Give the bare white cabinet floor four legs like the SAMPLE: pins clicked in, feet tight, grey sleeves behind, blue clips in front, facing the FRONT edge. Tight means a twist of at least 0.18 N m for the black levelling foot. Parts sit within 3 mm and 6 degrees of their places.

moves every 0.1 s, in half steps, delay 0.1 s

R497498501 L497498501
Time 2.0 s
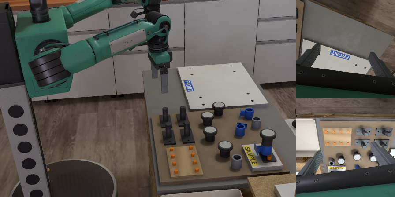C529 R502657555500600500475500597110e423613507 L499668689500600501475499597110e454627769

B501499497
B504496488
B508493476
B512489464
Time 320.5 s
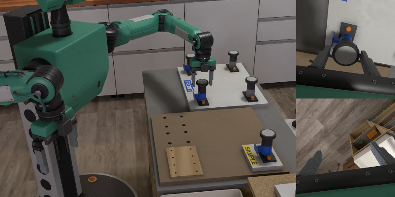C529 R434657456500600500546500589110e343615473 L553710657500600500599500515068e511658741

hold
hold
L497498501500500500476
hold
hold
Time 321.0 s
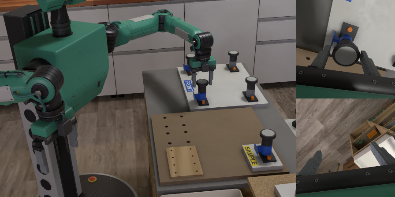C529 R434657456499600500546500589110e343615473 L553711657500600500598500520058e511658741

L500498500
L500498500500508500500
L499498502500544500500
L499498502498582499500
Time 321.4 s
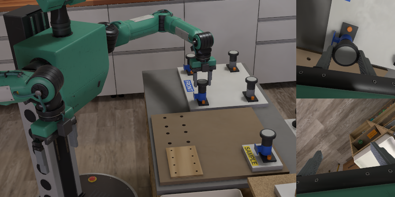C529 R434657456499600500546500589110e343615473 L553711657500600500599500513055e511658740

L499498502499600497500
L499498502499602497500
L499498502498602499500
L500498500498604499500e504492497
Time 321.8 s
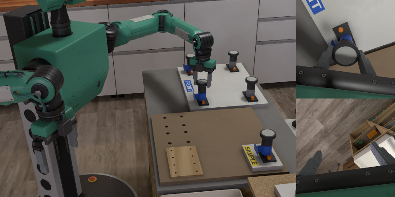C529 R434657456500600500546500589110e343615473 L553711657499600500582500443055e511659740

L500500500499604497500
L500500500497604498500
L500500500497604498500
L498500499497604498500
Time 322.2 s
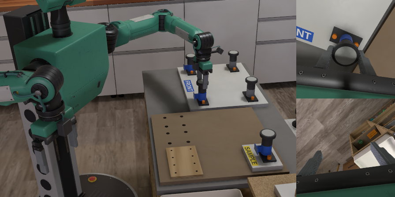C529 R434657456500600500546500589110e343615473 L553711657499600501518501402055e511658740

L498500499497604498500
L498500499497604498500
L498500499496604500500
L498500499497604501500
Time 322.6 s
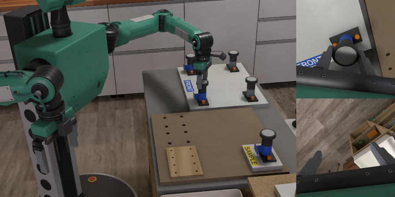C529 R434657456499600500546500589110e344615473 L553711657500600501444501417055e511658740

L498500499497604501500
L498500499497604501500e499496502
L497500498497604501500
L497500498497604501500
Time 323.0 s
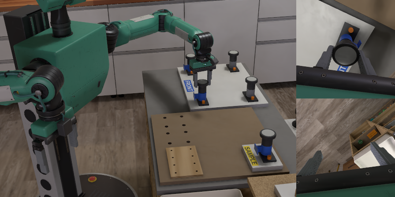C529 R434657456499600500546500589110e343615473 L553711658501600501402501481055e511658740

L497500498497604501500
L497500498499604502500
L497500498499604502500
L497500498499604502500
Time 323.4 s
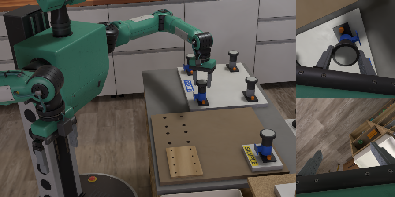C529 R434657456499600500546500589110e343615473 L553711657501600500417501556055e511658741

L496500500499604502500e504494497
L496500500499604502500
L497500501499604502500
L497500501499604502500
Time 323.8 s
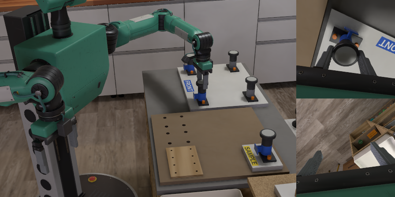C529 R434657456500600500546500589110e344615473 L553711657501600500481500598055e511657741

L497500501500602500500
L497500501500602500500
L497500501500604500500
L497500501500598500500
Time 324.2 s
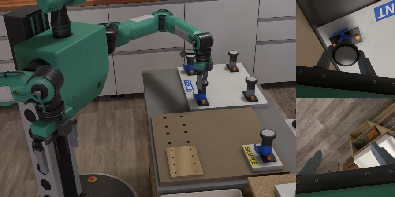C529 R434657456500600500546500589110e343615473 L553711657500600500555500583055e511658741

L497500501500560500500
L499500502500520500500
L498500503500504500500
hold
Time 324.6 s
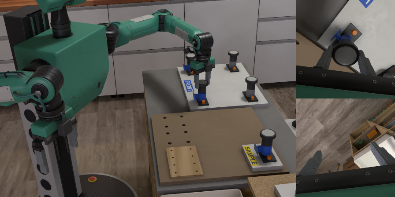C529 R434657456500600500546500589110e343615473 L553711657500600500582500558055e511658741

L497500501
L497500501500498500513
L497500501500492500500
L499500502500484500500
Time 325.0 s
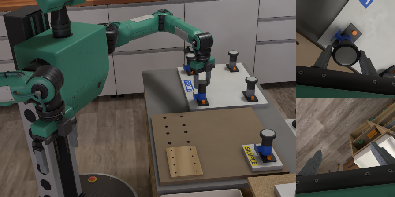C529 R434657456500600500546500589110e344615473 L553711657500600500581500559068e511658741

L500498500500474500500
L500498500500460500500
L499498502500432500500e500496500
L497498501500406500500
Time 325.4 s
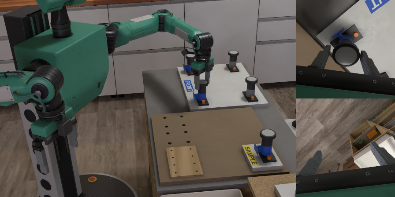C529 R434657456499600500546500589110e344615473 L553711657500600500563500578068e511658741

L497498501500396500500
L499500502499394502500
L499498502499394502500
L499498502500392500500
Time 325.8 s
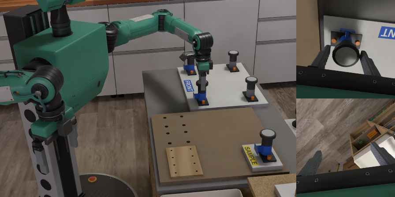C529 R434657456500600500546500589110e343615472 L553711657500600500491500600068e511658741

L498498499502392501500e503498499
L498498499502394501500
L500498500500394500500
L499498502500394500500
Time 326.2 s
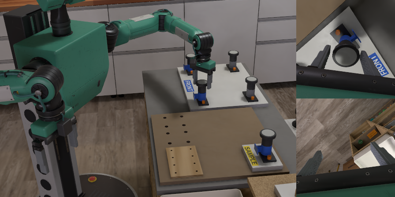C529 R434657456500600500546500589110e343614472 L553711657500600500422500562068e511658740

L499498502500392500500
L497498501500392500500
L497500501500394500500
L499498502500394500500e504492497
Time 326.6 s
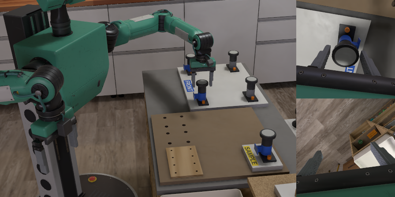C529 R434657456500600500546500589110e343614472 L553711657500600500401500486068e511658741

L499498502500394500500
L499496502500392500500
L497498501502392501500
L499500502502394501500
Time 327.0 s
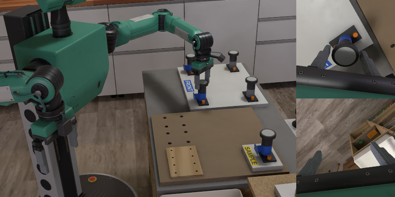C529 R434657456499600500546500589110e343615473 L553711657500600500441500419068e511658741

L499500502500394500500
L497498501500392500500
L497498501500392500500
L500498500500394500500
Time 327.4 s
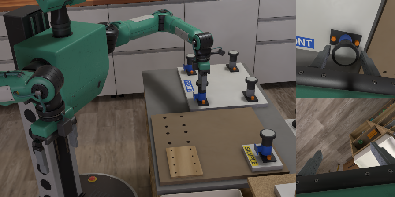C529 R434657456499600500546500589110e343615473 L553711657500600500518500402068e511658741

L500498500500394500500
L499498502500392500500
L497498501500394500500e504494497
L497498501501394503500
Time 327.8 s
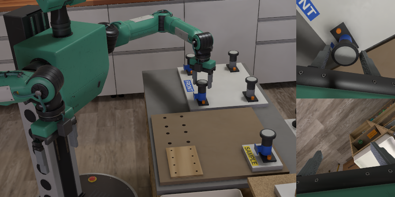C529 R434657456500600500546500589110e343615473 L553711657500600500583500445068e511659741

L499498502499392502500
L499500502500400500500
L499498502500438500500
L497498501500478500500
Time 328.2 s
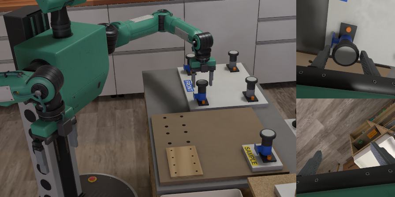C529 R434657456499600500546500589110e344615473 L553711657500600500599500516068e511658741

hold
hold
L499498502500502500476
hold
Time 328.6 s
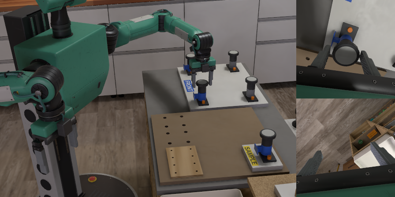C529 R434657456499600500546500589110e344615473 L553711657500600500598500520067e511658741

L500498500500500500500
hold
L497498501500508500500
L497498501500544500500
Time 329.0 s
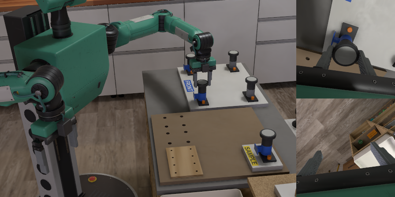C529 R434657456499600500546500589110e344615473 L553711657500600500598500519055e511658741

L497500501500582500500
L499500502500600500500
L499500502498604499500
L497500501498602499500
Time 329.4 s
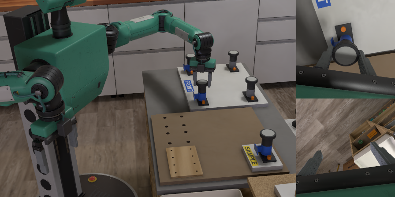C529 R434657456500600500546500589110e344615473 L553711657500600500591500460055e511659741

L497500501498604499500e501494498
L498500499498604499500
L500500500498604499500
L499500502498604499500
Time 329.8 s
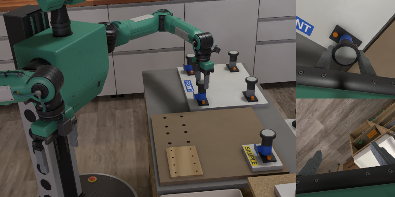C529 R434657456499600500546500589110e343614473 L553711657500600500537500407055e511658741

L499500502498604499500
L498500499498604499500
L498500499498604499500
L498500499497604501500
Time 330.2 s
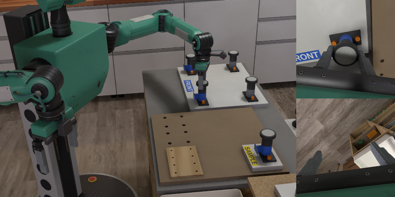C529 R434657456500600500546500589110e343615473 L553711657500600501460501408055e511658740

L497500501497604501500
L497500501497604501500e498494503
L497500501497604501500
L498500499497604501500
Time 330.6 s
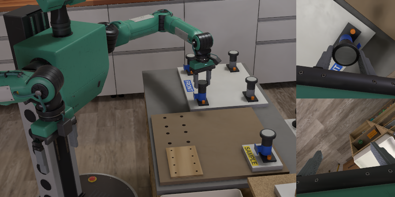C529 R434657456499600500546500589110e343615473 L553711657501600501407501463055e511658741

L498500499497604501500
L497500501499602502500
L497500501499602502500
L497500501499604502500
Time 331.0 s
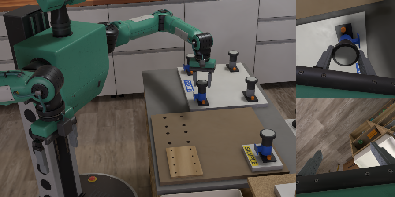C529 R434657456499600500546500589110e343615473 L553711657501600500408501539055e511658741

L497500501499606502500
L497500501499604502500e504494497
L497500501499604502500
L497500501500604500500
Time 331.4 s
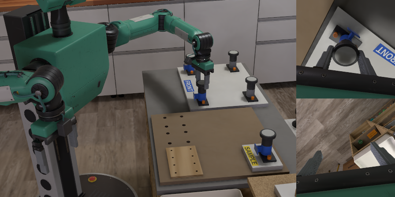C529 R434657456500600500546500589110e343615473 L553712657501600500462500593055e511658741

L497500501500604500500
L497500501500604500500
L497500501500604500500
L497500501500604500500
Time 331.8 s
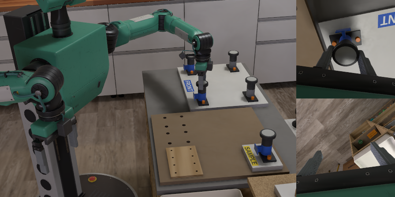C529 R434657456499600500546500589110e343615473 L553712657501600500539500592055e511658741

L497500501500596500500
L499500502499560502500
L499500502499522502500
hold
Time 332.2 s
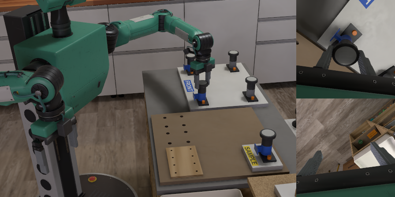C529 R434657456499600500546500589110e343615473 L553712657500600500582500558055e511658741

hold
L497500501500492500513
L497500501500482500500
L499498502500472500500
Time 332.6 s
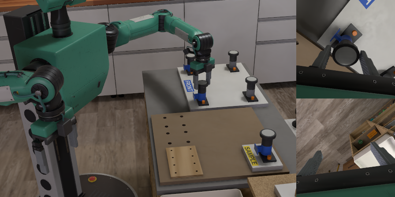C529 R434657456500600500546500589110e343615473 L553712657500600500580500560068e511658741

L499498502500460500500
L499498502500434500500e503492499
L499498502500410500500
L499496502500400500500
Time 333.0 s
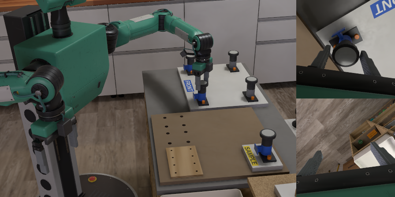C529 R434657456500600500546500589110e343615473 L553712657500600500549500587068e511658741

L497500501499398502500
L497500501500398500500
L497498501500398500500
L497498501500396500500
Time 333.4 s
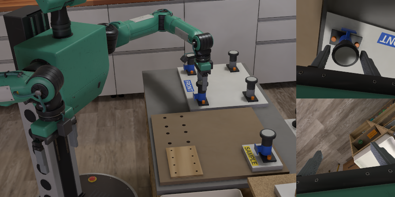C529 R434657456499600500546500589110e344615473 L553712657500600500475500597068e511658741

L499498502500396500500
L500498500500398500500
L500498500500404500500
L499500502500440500500
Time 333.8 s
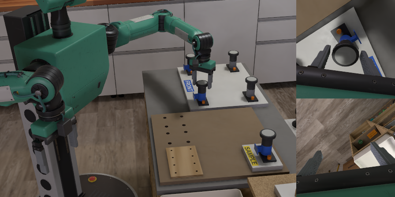C529 R434657456499600500546500589110e344615473 L553712657500600500415500552068e511658741

hold
hold
L497498501500500500500
hold
hold
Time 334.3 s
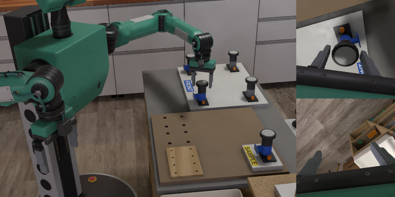C529 R434657456500600500546500589110e344615473 L553712657500600500407500536068e511659741

L500498500500500500476
hold
hold
hold
L497500501500506500500
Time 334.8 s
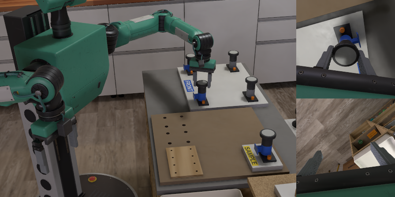C529 R434657456500600500546500589110e344615473 L553712657500600500407500536054e511659741

L497500501498534499500
L499500502498564499500e501492498
L499500502500576500500
L499500502500580500500
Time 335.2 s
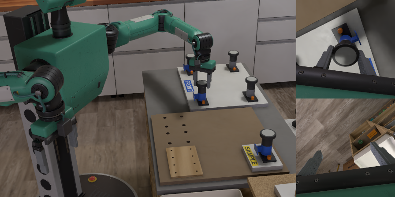C529 R434657456499600500546500589110e343615473 L553712657500600500418500558054e511658741

L497500501498580499500
L499500502498576499500
L499500502498558499500
L499500502500540500500
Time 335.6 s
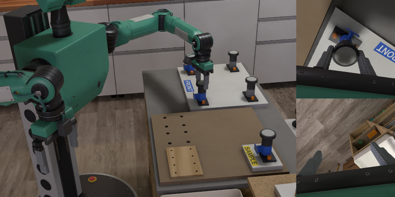C529 R434657456499600500546500589110e343615473 L553712657500600500465500593054e511658741

L497500501500532500500
L499500502498530499500
L499500502498530499500
L500500500500530500500
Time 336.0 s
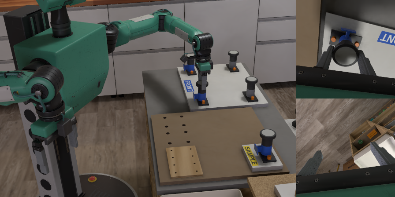C529 R434657456500600500546500589110e343615473 L553712657500600500491500600054e511658741

L498500499498530499500
L497500501497530501500
L499500502497530501500
L499500502498530499500
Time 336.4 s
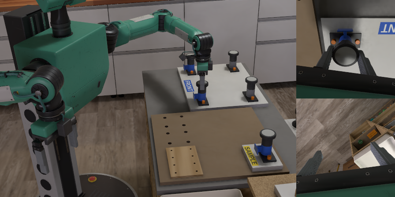C529 R434657456500600500546500589110e343615473 L553712657500600500514500599054e511658741

L497500501498530499500
L499498502500500500500
hold
hold
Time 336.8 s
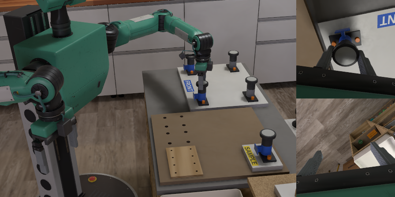C529 R434657456499600500546500589110e343615473 L553712657500600501527499596054e511658741

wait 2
L499498502500498500526
hold
L499496502
hold
L499492502
L497476501
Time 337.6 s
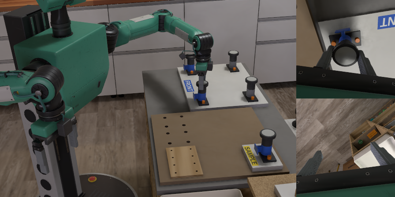C529 R434657456499600500546500589110e343615473 L553712658500600501526499597056e511658741

L497458501500496500500
L497438501500488500500
L496422500500478500500
L490410501500472500500
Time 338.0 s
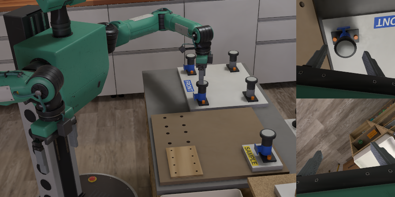C529 R434657456499600500546500589110e343615473 L553701658500600500519500598080e511657741

L482404504500468500500
L469408503500468500500
L457418503499468502500
L440450505499470502500
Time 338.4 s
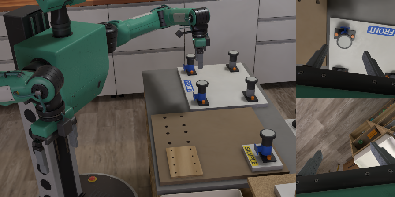C529 R434657456499600500546500589110e343615473 L547681658501600500496500600080e512654740

L432482508500472500500
L442506506500478500500
L460516505499486502500
L480512503
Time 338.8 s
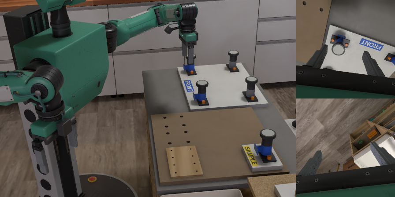C529 R434657456500600500546500589110e343615473 L535678659501600500477500597080e508652743

L493504501500498500500
L497500501
hold
hold
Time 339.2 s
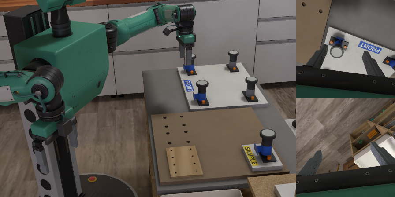C529 R434657456499600500546500589110e344615473 L534679659501600500475500597080e507652744

hold
hold
hold
hold
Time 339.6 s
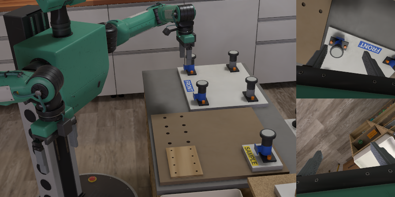C529 R434657456499600500546500589110e343615473 L534679659501600500475500597080e507652744

hold
hold
hold
hold
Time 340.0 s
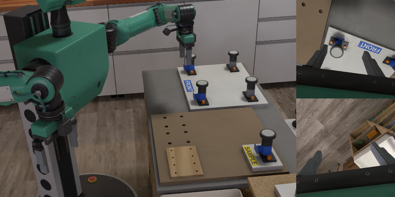C529 R434657456499600500546500589110e343615473 L534679659501600500475500597080e507652744

done
